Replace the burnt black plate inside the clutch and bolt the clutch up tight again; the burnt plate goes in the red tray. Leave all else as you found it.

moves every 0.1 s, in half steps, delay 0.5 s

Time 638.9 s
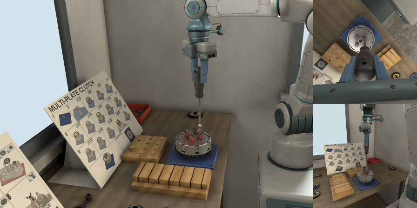C521 R526577492500600500558500418031e602524449

R500496500500412500500
R498498500498392500500e526478560
R494500498498388500500
R494500496500388500500
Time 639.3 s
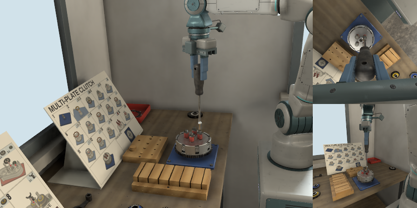C521 R526574493500600500558500419031e602524449

R494500498500388500500
R492500498500388500500
R492500496500388500500
R492500496500388500500e500494526
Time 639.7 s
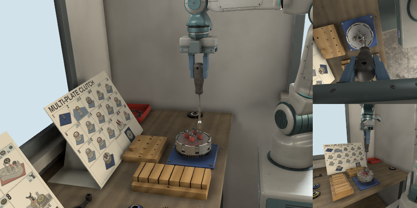C521 R526574492500600499595500470031e606520458

R492500496500388500500e496496522
R490500496500390500500
R490500496500388500500
R490500494500388500500
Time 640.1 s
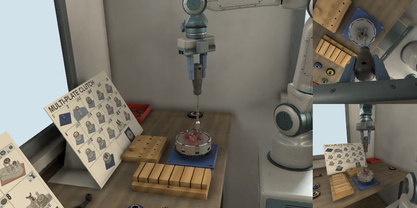C521 R524574492501600500586500551031e609518470

R490500494498388500500
R492498496500388500500
R492498498500388500500
R492500496500388500500
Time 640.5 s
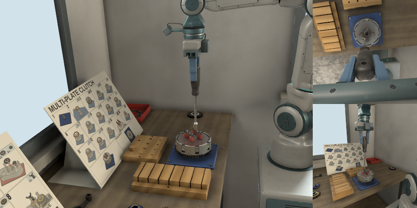C521 R523574491501600501520499598031e609517475

R492500496500388500500
R494500496500388500500
R496498496498388500500
R498500500498388500500
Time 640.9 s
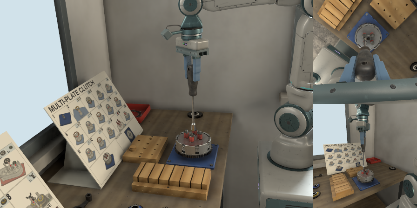C521 R521574490500600501440499580031e608516480

R498502500500388500500
R500504498500388502500
R500502500500394500500
R500500502500434500500
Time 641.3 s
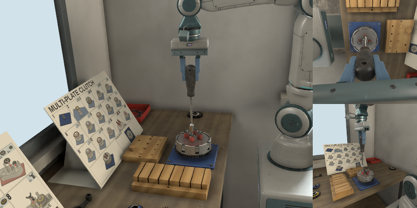C521 R519574489500600501400500509031e607516482

R498500500500476500500
R500500500
hold
hold
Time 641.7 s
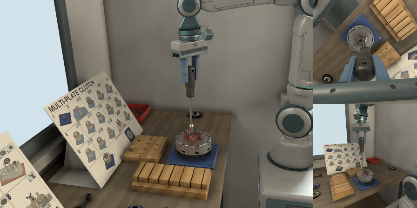C521 R519574489499600500426499432031e607516484

R500502500
R502504500
R502508500
R500510500
R500510500
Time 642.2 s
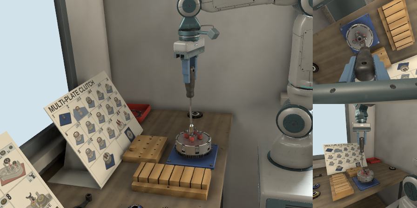C521 R519574489499600500441500419031e606516484

R500508500500506500500
R500506500500542500500
R500502500500580500500e500500490
R502500500498598500500
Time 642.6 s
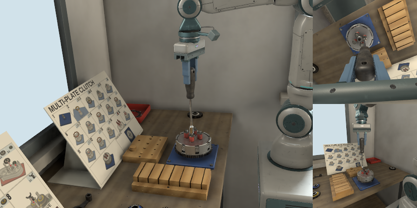C521 R519576489499600500441500419031e607516484

R502500500500598500500
R500500498500580500500
R500500498500560500500
R500500500498552500500
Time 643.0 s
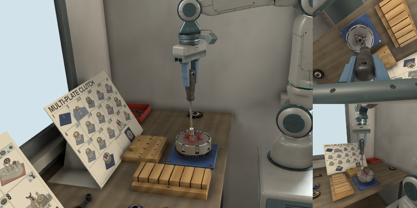C521 R519577489499600501425500434031e606516484

R500500500498550500500
R500500500498550500500
R500498500500548500500
R500498498500548500500
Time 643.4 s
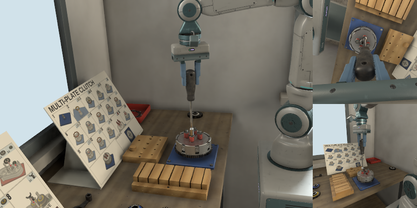C521 R519578489500600501400500492031e607516482

R500498500500550500500
R500498500498550500500
R500498500498546500500
R500500500500528500500
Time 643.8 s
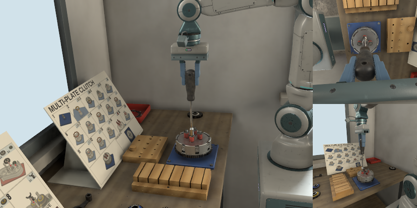C521 R519578489500600501404500529031e606516482

R500498500500510500500
hold
hold
R500498500500516502500
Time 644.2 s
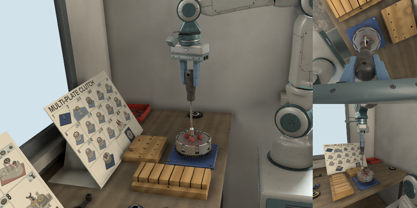C521 R519578489500600501421500562031e606516482

R500498500500534502500
R500498500500542500500
R500498500500542500500
R500498500500540500500
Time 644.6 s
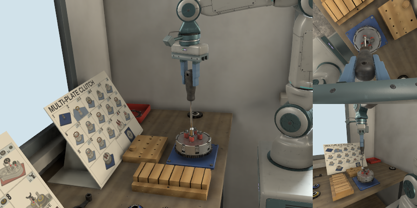C521 R519578489500600501427500568031e606516482

R500498500500540500500
R500498500500542500500e500502490
R500498500500542502500
R500498500500542502500
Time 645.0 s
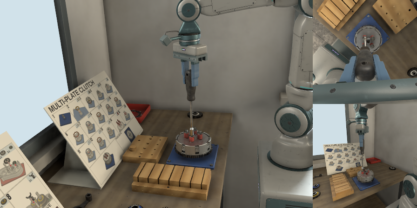C521 R519578489501600501445500584031e606516482

R500498500500540500500
R500498500500540500500
R500498500500540500500
R500498500500540500500
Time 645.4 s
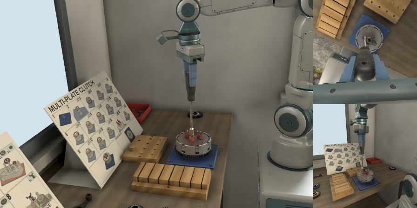C521 R519578489501600501474500597031e606516481

R500498500500542500500
R500498500500542500500
R500498500500540502500
R500498500500540500500
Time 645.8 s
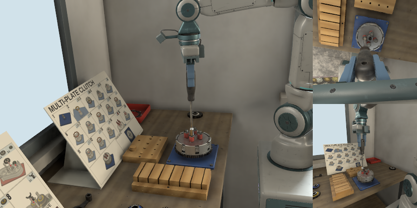C521 R519578489501600501504499600031e606516480

R500498500500542500500
R500498500500542500500
R502498500500540502500
R500498500500540500500
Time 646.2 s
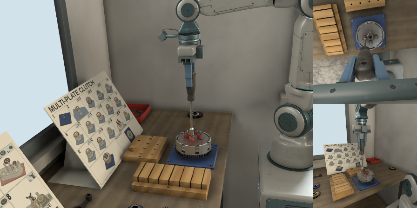C521 R519578489501600500535499594031e605516480

R500498500500542500500
R500498502500542500500
R502498500500542500500
R500498500500542500500e500500488
